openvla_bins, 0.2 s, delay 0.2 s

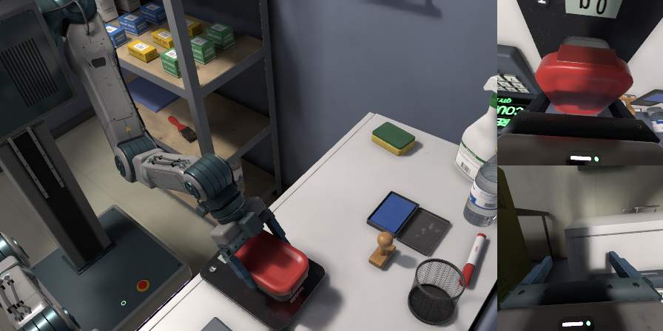R -257 388 740, 11 71 69, 67 -57 48, 110. L 38 189 834, 54 80 25, 63 -59 51, 97. Camera 796, -11 -71 -69

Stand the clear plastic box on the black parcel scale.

128 128 128 128 128 128 255 129 131 131 128 128 128 203
